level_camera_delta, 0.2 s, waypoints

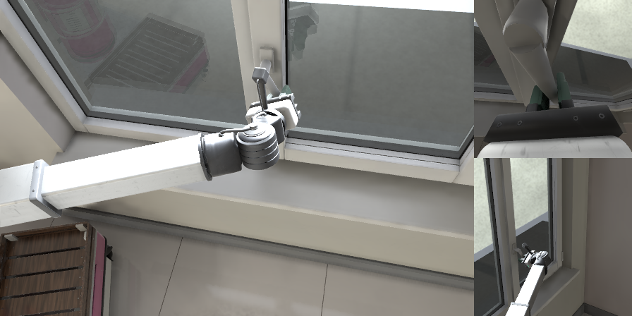R 20 728 593, 29 34 90, 90 -41 -13, 17. Camera 1666, -9 85 52, 99 11 0

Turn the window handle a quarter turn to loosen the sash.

R521488496494500475483
